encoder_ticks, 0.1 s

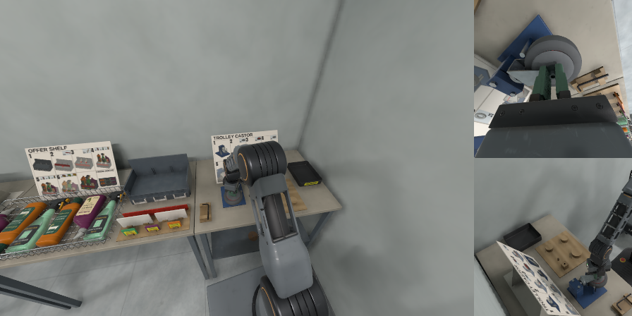R joints -1 38 100 0 42 124, 534 4 921, 0 0 -100, -84 55 0, 12. Torso joints 543. Base. Camera 22 141 1582, 74 -23 -63, -30 -96 0
2041,2478,3184,2044,2531,3461,12,543,0,0,2048

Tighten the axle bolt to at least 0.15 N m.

2041,2478,3183,2044,2532,3524,4,543,0,0,2048
